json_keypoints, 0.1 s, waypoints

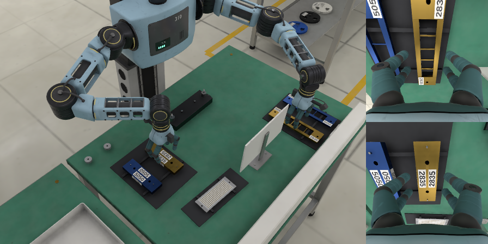R 389 -266 63, 0 0 -100, -9 100 0, 63, tips 19 -40 131, 19 40 131, -19 40 131, -19 -40 131. L 607 246 57, 0 0 -100, 10 -99 0, 70, tips 19 43 131, 19 -43 132, -19 -43 132, -19 43 131. Base. Camera 1042 -748 1108, -50 45 -74, 66 75 0
{"right": {"points": [388.5, -266.5, 183.4, 392.9, -307.8, 63.4, 385.3, -224.7, 63.5], "thumb": [18.6, -39.7, 131.3], "index": [18.6, 39.9, 131.4], "middle": [-18.6, 40.1, 131.4], "ring": [-18.6, -39.9, 131.4]}, "left": {"points": [607.5, 245.7, 177.1, 611.9, 200.7, 57.1, 602.7, 290.4, 57.0], "thumb": [18.6, 43.2, 131.4], "index": [18.6, -43.3, 131.6], "middle": [-18.6, -43.3, 131.6], "ring": [-18.6, 43.4, 131.4]}, "base": [0.0, 0.0, 0.000]}

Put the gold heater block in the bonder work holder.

{"right": {"points": [389.6, -267.1, 173.2, 393.2, -308.0, 52.9, 386.2, -224.7, 53.4], "thumb": [18.6, -40.0, 131.3], "index": [18.6, 40.5, 131.4], "middle": [-18.6, 40.5, 131.4], "ring": [-18.6, -40.3, 131.4]}, "left": {"points": [608.0, 245.5, 166.9, 612.4, 200.3, 46.9, 603.1, 290.5, 46.8], "thumb": [18.6, 43.4, 131.4], "index": [18.6, -43.7, 131.6], "middle": [-18.6, -43.7, 131.6], "ring": [-18.6, 43.3, 131.6]}, "base": [0.0, -0.1, 0.000]}
